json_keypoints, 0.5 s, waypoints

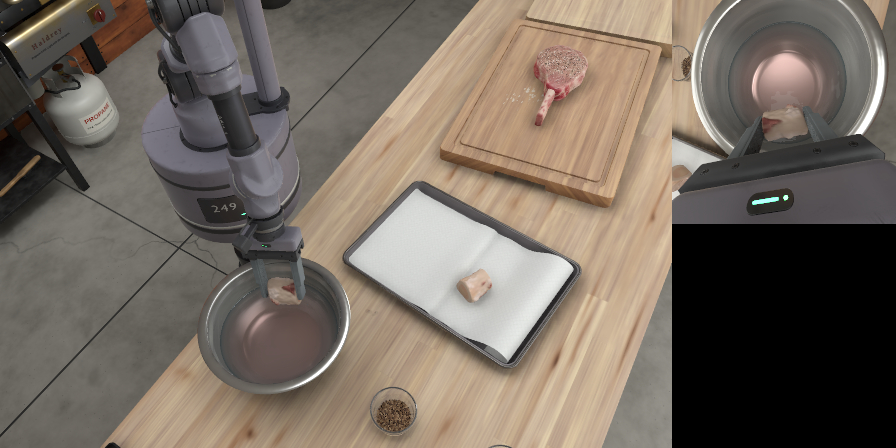R 431 83 1020, 32 -3 -95, -37 -92 -10, 64. Camera 1058 165 1994, -62 5 -79, 20 98 -10
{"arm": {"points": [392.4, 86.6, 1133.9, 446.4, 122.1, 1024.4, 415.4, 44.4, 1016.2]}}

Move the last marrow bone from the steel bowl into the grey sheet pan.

{"arm": {"points": [389.5, 85.5, 1152.1, 443.2, 117.6, 1043.1, 416.1, 48.7, 1034.9]}}
